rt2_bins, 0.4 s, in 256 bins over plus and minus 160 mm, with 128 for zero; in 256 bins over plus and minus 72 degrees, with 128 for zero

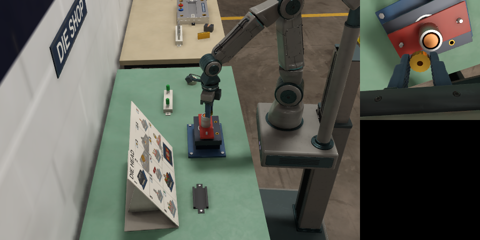R 392 113 179, 1 -1 -100, -21 -98 1, 29. Base. Camera 365 1414 1155, 9 -78 -62, -100 -9 -3

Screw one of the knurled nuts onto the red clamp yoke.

0 132 152 110 128 128 141 255 128 128 128
